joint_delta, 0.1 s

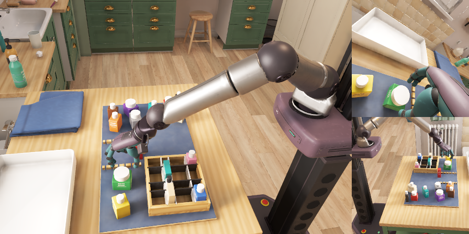R joints -28 62 -34 75 31 17 10, 720 61 125, -1 0 -100, 95 -30 -1, 61, tips 15 9 124, 24 85 125, 7 85 125, -10 40 66, -21 39 59. Torso joints 811. Base. Camera 707 745 872, -17 -76 -63, -98 17 6

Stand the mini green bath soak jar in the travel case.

R499527480470506512528499t500500500i500500500m500500500r500500500l500500500 B500500500
